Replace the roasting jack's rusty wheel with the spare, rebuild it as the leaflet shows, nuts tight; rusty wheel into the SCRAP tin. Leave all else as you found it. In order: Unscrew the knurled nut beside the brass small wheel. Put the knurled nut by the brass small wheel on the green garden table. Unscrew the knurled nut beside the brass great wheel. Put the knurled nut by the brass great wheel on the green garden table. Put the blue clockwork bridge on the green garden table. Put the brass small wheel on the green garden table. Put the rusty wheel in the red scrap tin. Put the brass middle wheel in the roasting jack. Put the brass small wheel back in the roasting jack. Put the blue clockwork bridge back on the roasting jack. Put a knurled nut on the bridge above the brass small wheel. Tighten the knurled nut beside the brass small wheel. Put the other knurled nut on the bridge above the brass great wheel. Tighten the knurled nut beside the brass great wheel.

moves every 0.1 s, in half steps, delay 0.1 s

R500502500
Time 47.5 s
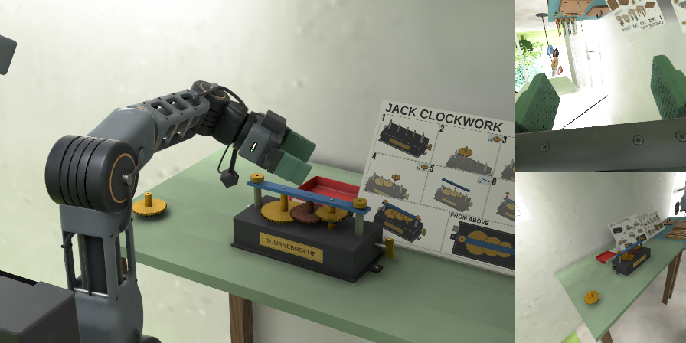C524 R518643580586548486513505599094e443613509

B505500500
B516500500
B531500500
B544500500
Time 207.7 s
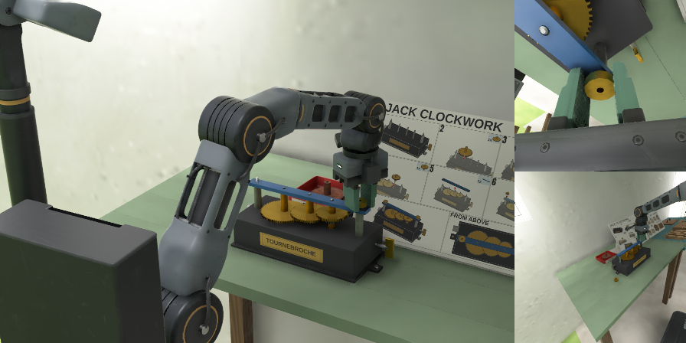C524 R546689632500600500593500537026e490623572

R500502498502602500500
R500502498502602500500
R500502498502600500500
R500502498502582500500
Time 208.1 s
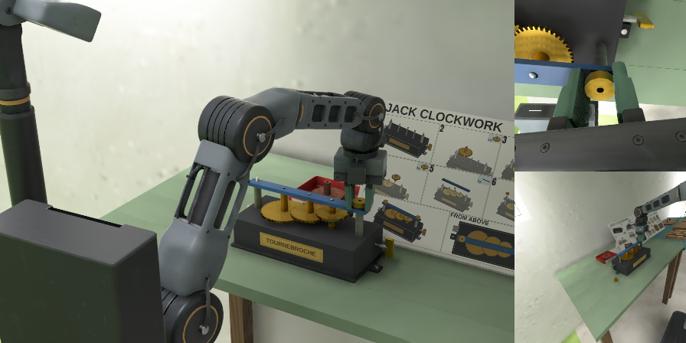C524 R546689632500600500592500462026e489623572

R500502498502562500500
R500502498501552502500
R500502498501550502500
R500502498502552500500
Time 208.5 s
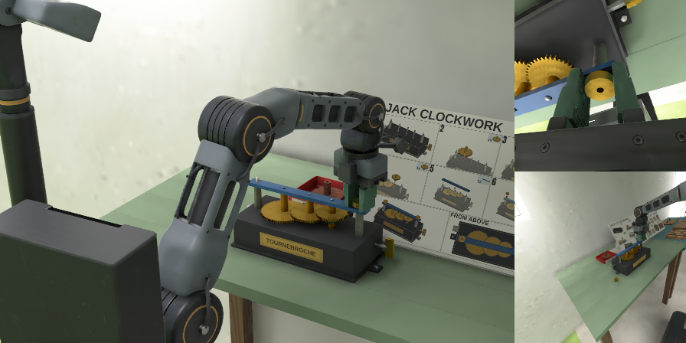C524 R546689632500600500564500424026e489623572

R500502498502552500500
R500502498502552500500
R500502500502550500500
R500502500502550500500
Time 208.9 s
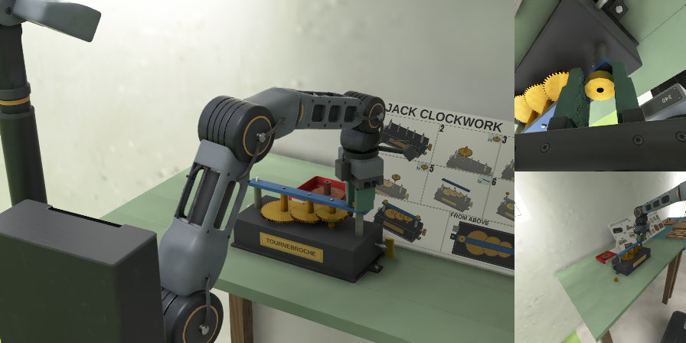C524 R546689632500600500530499405026e489623572

R500502500502552500500
R500502500502552500500
R500502498502550500500
R500502498502550500500
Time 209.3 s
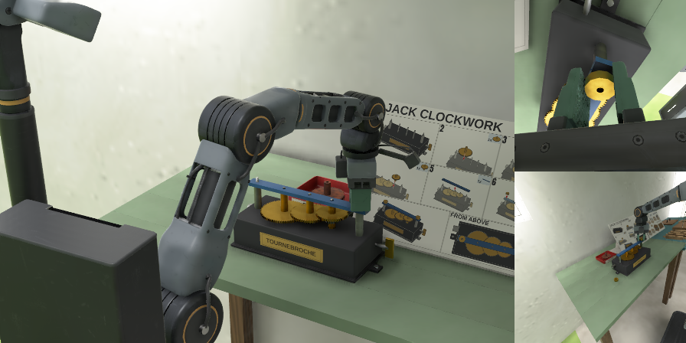C524 R546689632500600499492499400026e489623572

R500502500502552500500
R500502500502552500500
R500502500502552500500
R500502500502552500500
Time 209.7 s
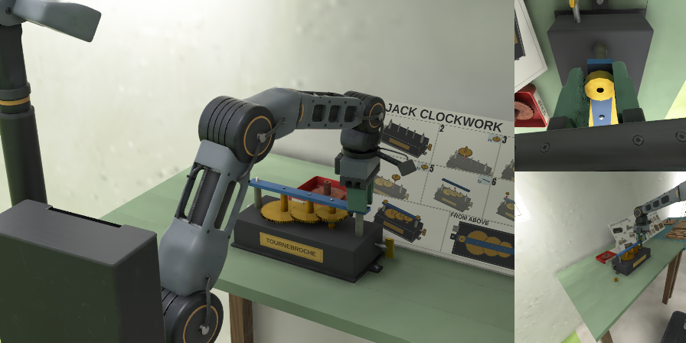C524 R546689632500600499455499411026e490623572

R500502500502552500500
R500502500502552500500
R500502500502550500500
R500502500502540500500
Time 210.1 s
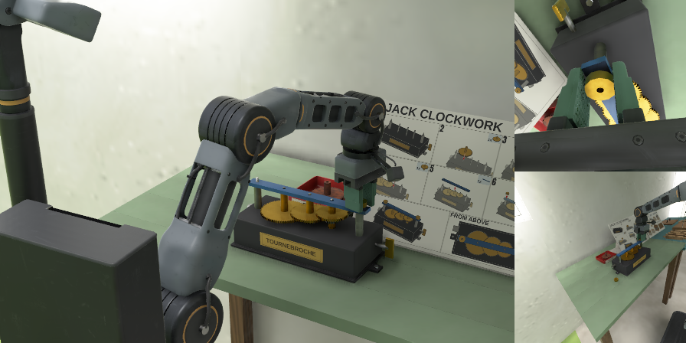C524 R546689632500600499425499434026e490623572

R500502500502528500500
R500502500500488500500
hold
hold
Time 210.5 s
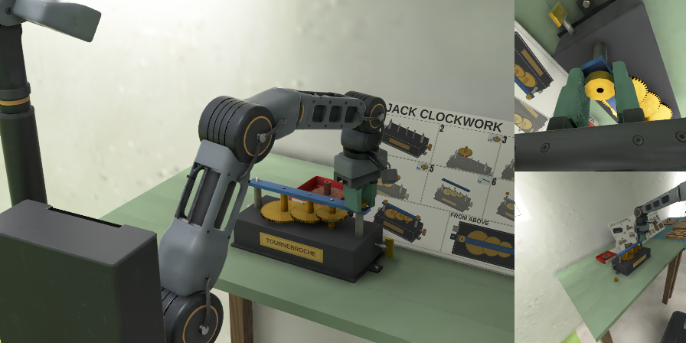C524 R546689632500600500421500439026e490623572

hold
hold
R500502500500496500518
hold
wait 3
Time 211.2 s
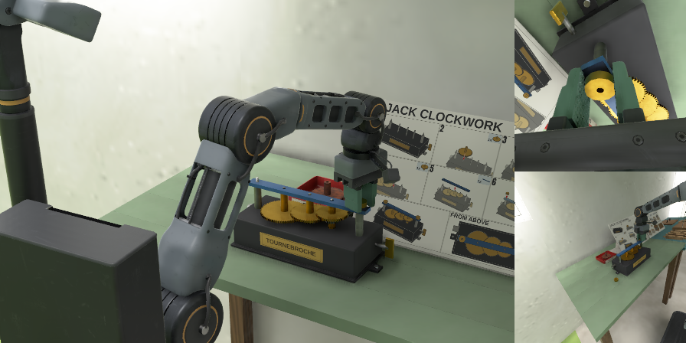C524 R546689632500600500422500438030e490623572

hold
R498490501
R491468502500498498500
R470458507505486495500
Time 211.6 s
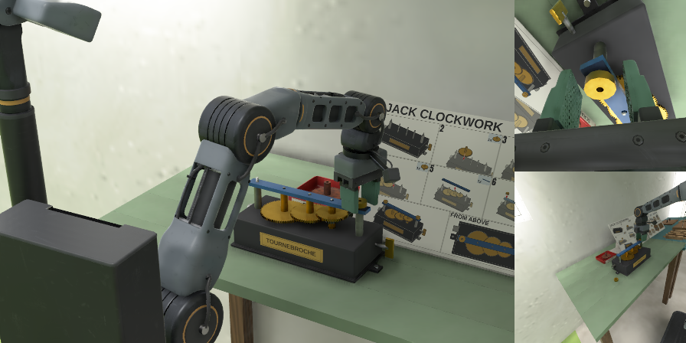C524 R546688632500600500422500437044e489623572

R437464514511468488500
R411478514517450481500
R397490509520432476500
R396500507518422473500
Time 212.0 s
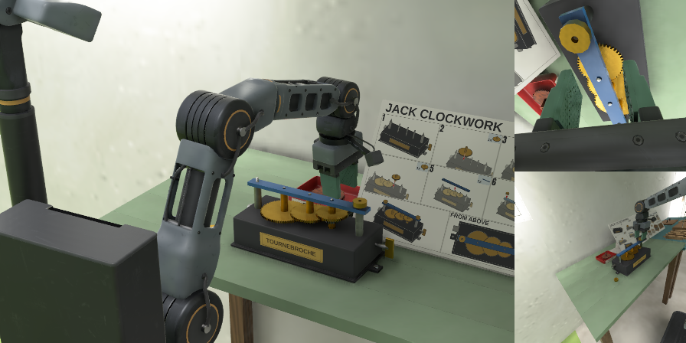C524 R533681634507599508439511422044e479618565

R398506507517418471500
R396512513513414472500
R395518519506410475500
R398524532500408475500
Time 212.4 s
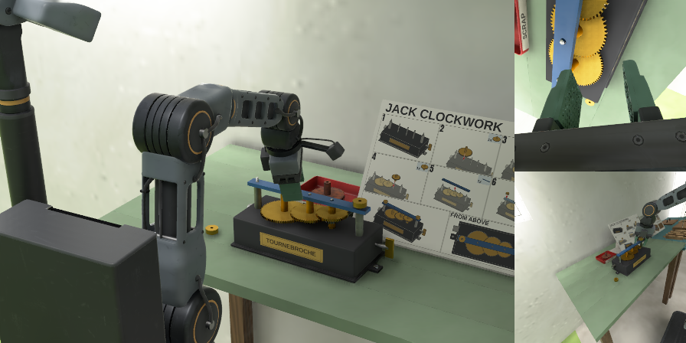C524 R511682636516594529499530404044e466613549

R403530545495408476500
R411536557488408479500
R419542567481412483500
R430548574475418486500
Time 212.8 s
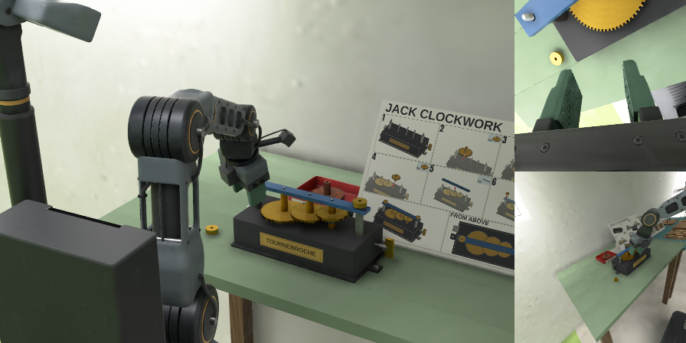C524 R490687645510593535565521427044e465613550

R439554578470422489500
R448562576467426492500
R455572572468432495500
R464576559472446498500
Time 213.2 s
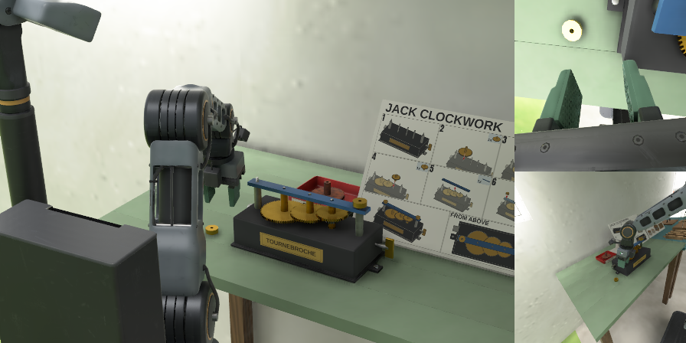C524 R476698660502598518597502475044e466619573

R476578542477466501500
R488564524485482501500
R496540509
R500518502
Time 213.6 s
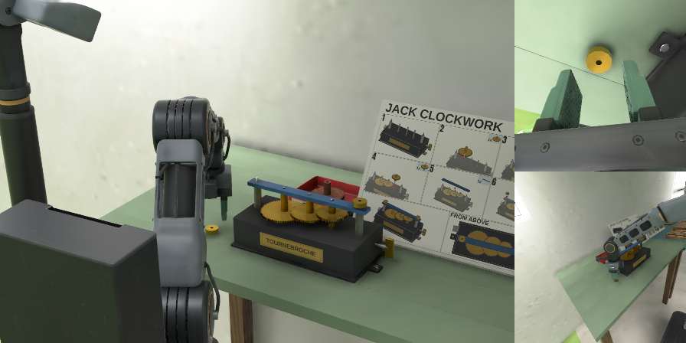C524 R470713670500600500600500504044e466630593

hold
hold
hold
R500514500
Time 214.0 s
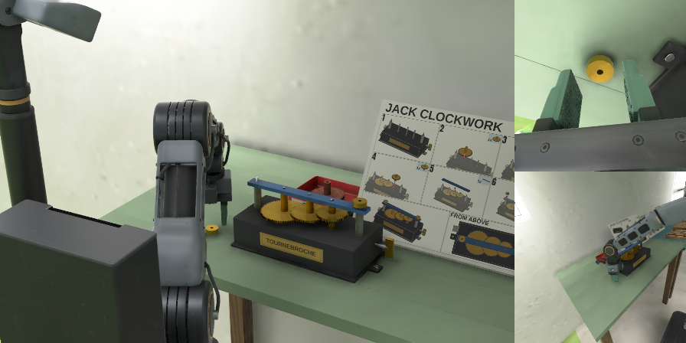C524 R470715670500600501600500504044e466631594

R500528500500500502460
R500534500498500501460
R500528498500500500460
R500516500500500500461
